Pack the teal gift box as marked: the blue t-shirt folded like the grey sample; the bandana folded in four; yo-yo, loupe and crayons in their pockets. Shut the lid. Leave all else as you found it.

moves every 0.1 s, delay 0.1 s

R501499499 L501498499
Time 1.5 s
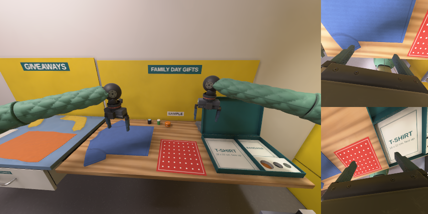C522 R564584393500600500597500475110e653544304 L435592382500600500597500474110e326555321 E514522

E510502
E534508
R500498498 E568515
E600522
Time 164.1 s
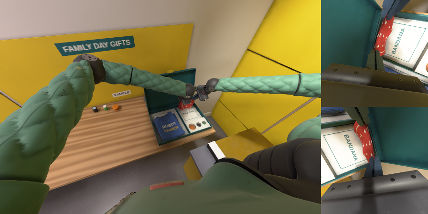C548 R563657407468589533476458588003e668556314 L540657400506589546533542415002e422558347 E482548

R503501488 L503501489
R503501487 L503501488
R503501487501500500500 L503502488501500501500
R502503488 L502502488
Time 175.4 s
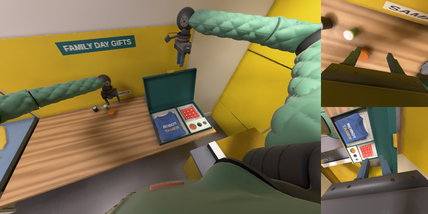C548 R525583406500600500469500595030e639535350 L400665403500600500595500531075e334576298 E482548

hold
L498499492
L495500484
L492502476
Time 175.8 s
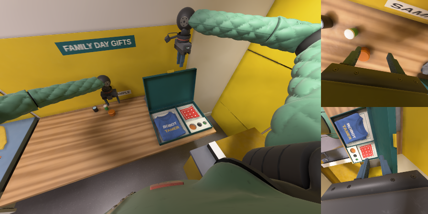C548 R525584406500600500469500595030e639535350 L399665401500600500595500532075e334576297 E482548

L491504472e491502488
L491506473
L492507478
L495512486
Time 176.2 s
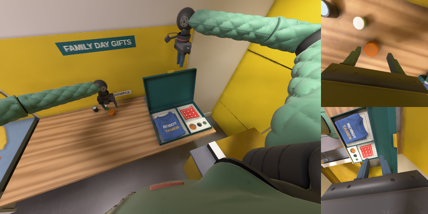C548 R525584406500600500469500595030e639535350 L396668391500600500595500532075e328576290 E482548

L497515493
L499516497
L499516498
L499512499
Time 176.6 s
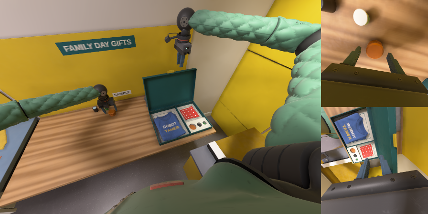C548 R525584406500600500469500595030e639535350 L395675388500600500595500531075e327579288 E482548

L499508499
L500503499
hold
L500499499
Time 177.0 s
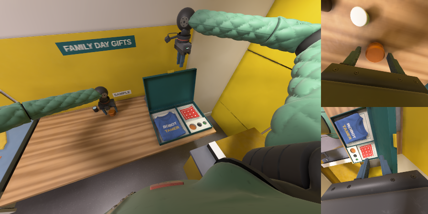C548 R525584406500600500469500595030e639535350 L395678388500600500595500532075e328582288 E482548

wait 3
L500499498500500500493
hold
hold
L499498499500500500493
hold
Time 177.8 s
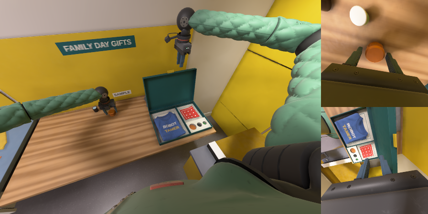C548 R525584406500600500469500595030e639535350 L395678388500600500595500532068e328582288 E482548

L500499499500500500493
L500499499
L500499499500500500493
hold
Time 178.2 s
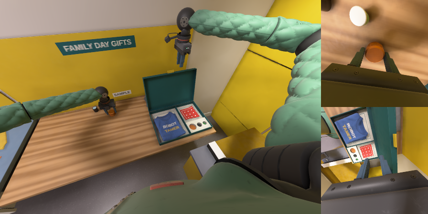C548 R525584406500600500469500595030e639535350 L395678388500600500595500532054e328582288 E482548

L499498498500500500493
hold
hold
L500499499
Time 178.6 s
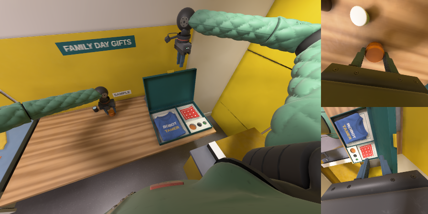C548 R525584406500600500469500595030e639535350 L395678388500600499595500532051e328582288 E482548

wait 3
L500493499e503497505
L500486498
L501480497
L503479496
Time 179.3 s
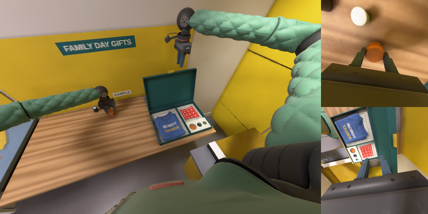C548 R525584406500600500469500595030e639535350 L395676388500600500595500532051e327580288 E482548

L506481494500502500500
L510483491500504500500
L517485486500505500500
L525484482500506500500e503495506
